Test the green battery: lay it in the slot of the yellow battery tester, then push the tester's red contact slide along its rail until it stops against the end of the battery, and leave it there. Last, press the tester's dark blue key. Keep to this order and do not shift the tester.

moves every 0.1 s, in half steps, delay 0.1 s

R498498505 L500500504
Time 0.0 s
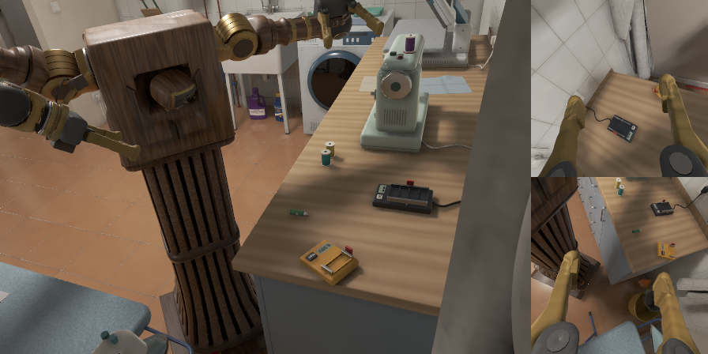C532 R420587431563566541558494419100e320524446 L541556466524546414403507476100e546570578

R497498503 L490510502501494504500
L480534497505486507500
L465562492510476511500
L453584489514468514460
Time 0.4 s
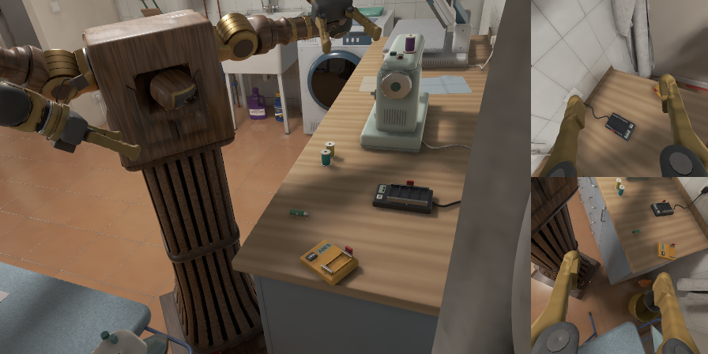C532 R420587431563566541558494419100e320524446 L540559465528548417404505471100e546570577

L446600488517464517460
L444608487517462517460e516392400
L444612487518460519462
L443614485516460520500
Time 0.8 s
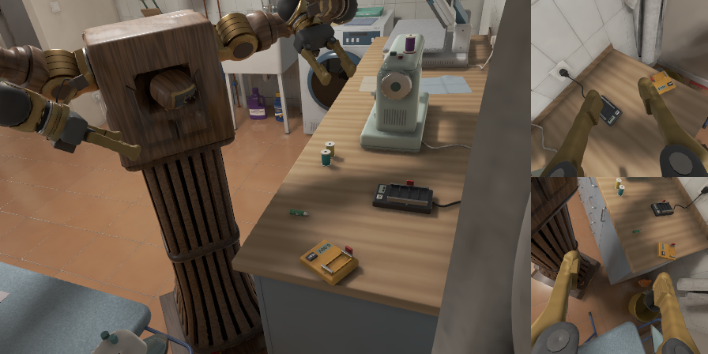C532 R420587431563566541558494419100e320524446 L531577462539558429412500452043e549558570

L439616486516460520500
L435620490518462519500
L435622492518462519500
L443624489518462519500
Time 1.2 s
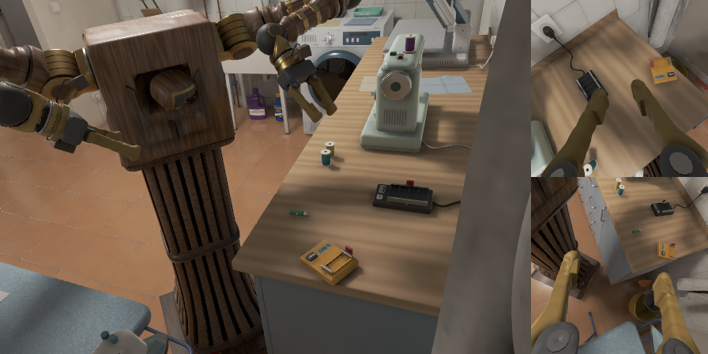C532 R420587431563566541558494419100e320524446 L522597459547569446427497432033e549543546

L450624486516460520500
L450624486516460520500
L452618490515462518500
L454610491514466516500
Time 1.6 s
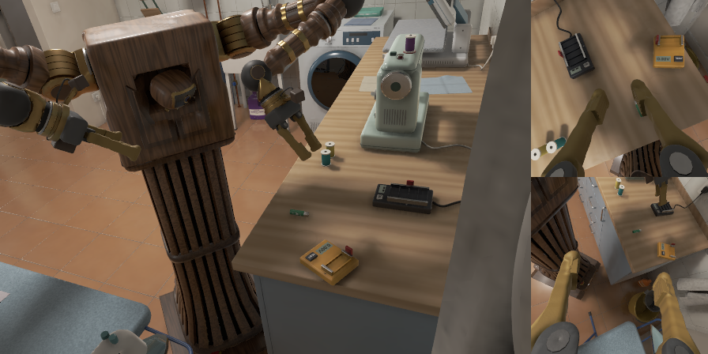C532 R420587431563566541558494419100e320524446 L513619456550579465445497416033e542542519

L462592495511474513500
L471570498508480510500
L483542500505488507500
L490520502
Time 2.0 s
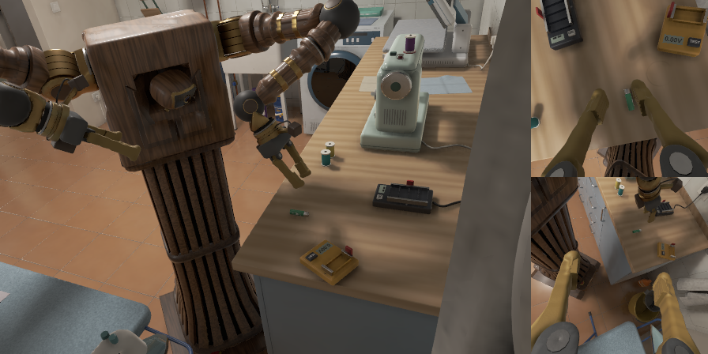C532 R420587431563566541558494419100e320524446 L507635455549585479460500409033e536550504

hold
hold
hold
hold
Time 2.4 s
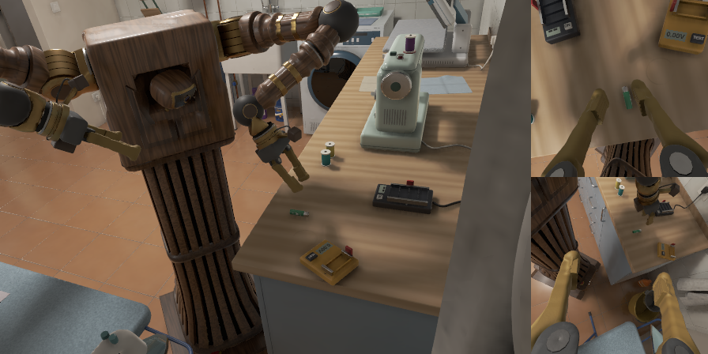C532 R420587431563566541558494419100e320524446 L506636454548585480461500408033e536552502

hold
L498498505
hold
hold
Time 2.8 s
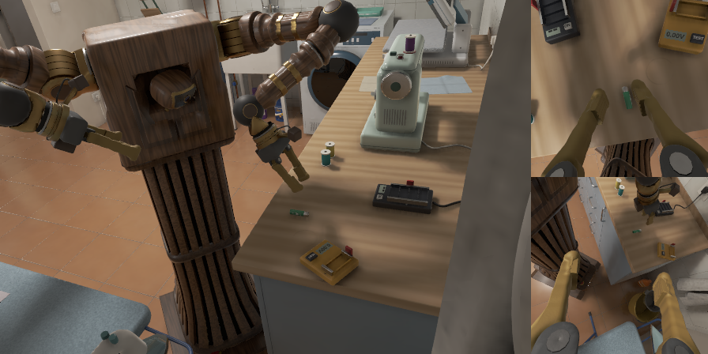C532 R420587431563566541558494419100e320524446 L506636455548585480461500408033e536552502

L500498504
hold
hold
L498502505501500502500
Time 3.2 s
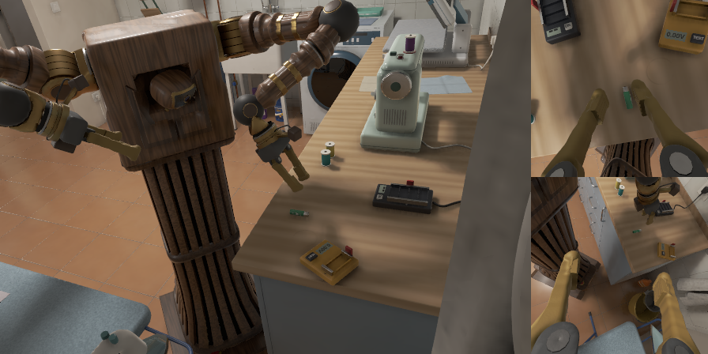C532 R420587431563566541558494419100e320524446 L507636455548585480461500408033e536552502

L495524504502498506500
L494550502504498511500
L494572502506498517500
L494580502507498519500
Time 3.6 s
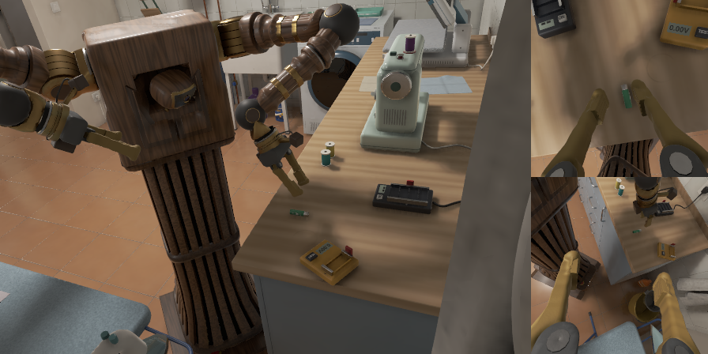C532 R420587431563566541558494419100e320524446 L506640455546587481461500408033e536554502

L495574504506500515500
L495562504504500511500
L495550504e493542488
L497540503
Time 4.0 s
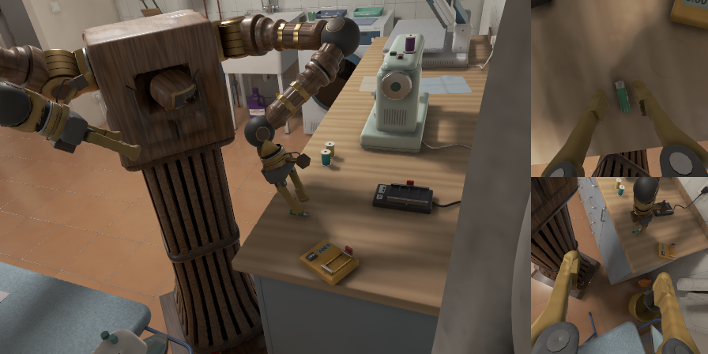C532 R420587431563566541558494419100e320524446 L505654455537592485462500408033e537561502

L497526503
L499512503
hold
hold
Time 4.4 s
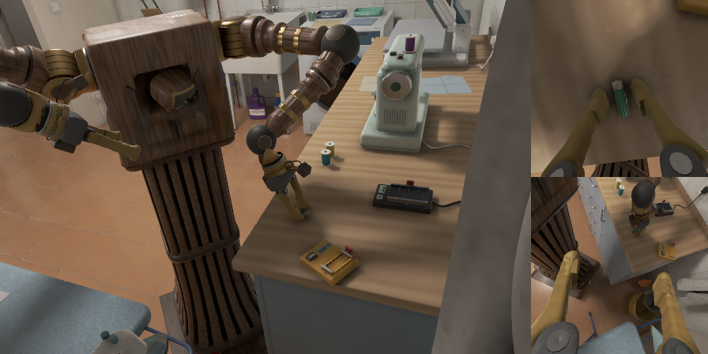C532 R420587431563566541558494419100e320524446 L505658454536592485462500408033e536565501

L500500504500500500467
hold
hold
hold
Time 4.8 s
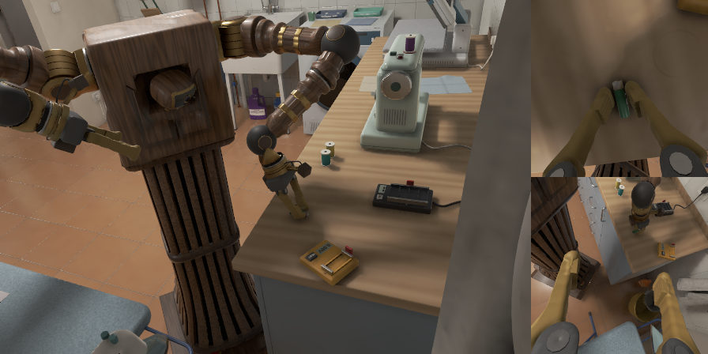C532 R420587431563566541558494419100e320524446 L505659455536592485462500408013e536565501

hold
hold
hold
hold
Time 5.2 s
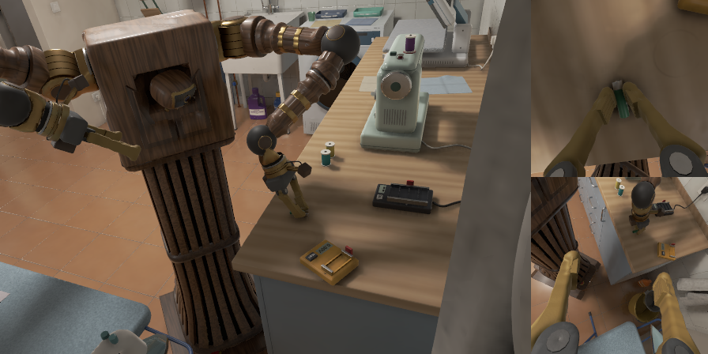C532 R420587431563566541558494419100e320524446 L505659455536592485462500408012e536565501

L499478498500506500500
L502458493500512500500
L503444484500524500500
L506446476500534500500
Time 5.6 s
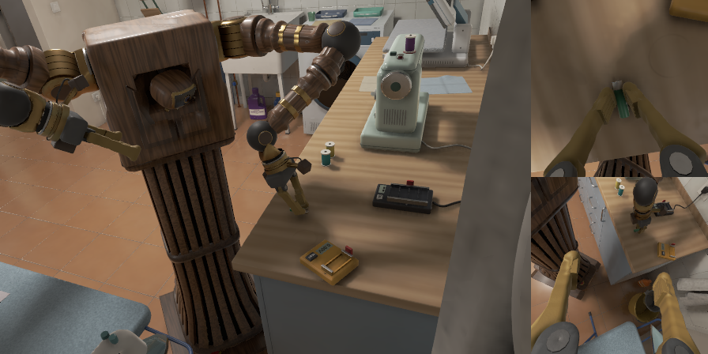C532 R420587431563566541559494419100e320524446 L506655453535592483458500409012e537563502

L510454469500542500500
L510464464500546500500
L510474462500546500500
L509482460499548498500
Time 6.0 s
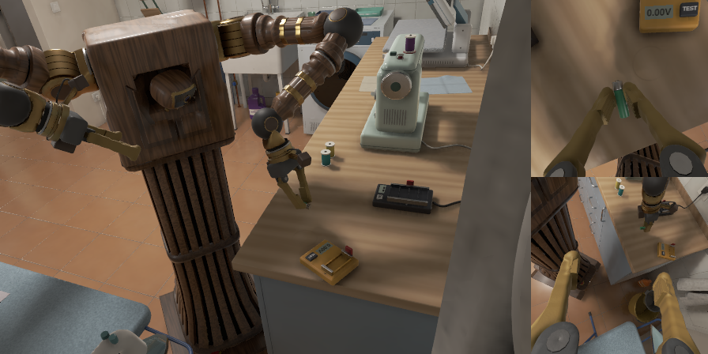C532 R420587431563566541559494419100e320524446 L507647447530592475437500422012e539557506

L511488460499548498500
L511492462498548501500
L511494462498546501500
L511496462498546501500
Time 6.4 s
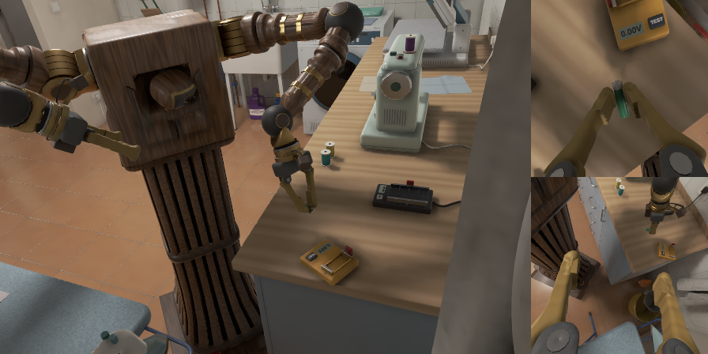C532 R420587431563566541558494419100e320524446 L509645440522592468418500443012e540554508

L511496460500546500500
L509496460500548500500
L510496462500548500500
L508498465500548500500
